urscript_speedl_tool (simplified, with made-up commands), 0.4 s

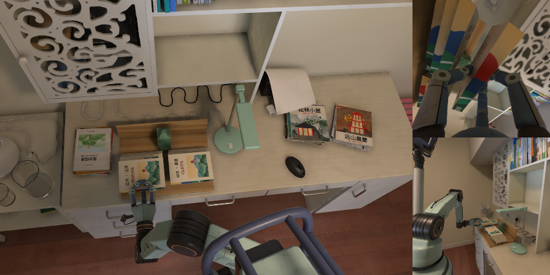R -136 1309 434, -13 1 99, 0 -100 1, 13, tips 0 -24 147, 6 8 142, -7 8 142. Base. Camera 1457, 7 90 43, 100 -8 0

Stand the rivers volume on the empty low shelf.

speedl(in_tool([-0.047, 0.146, 0.063, 0.00, 0.00, 0.64]), a=5)
rq_move(236)
set_thumb([0.000, 0.001, -0.003])
set_index([0.006, -0.002, 0.003])
set_middle([-0.007, -0.002, 0.003])
set_base([0.000, 0.000, 0.000])
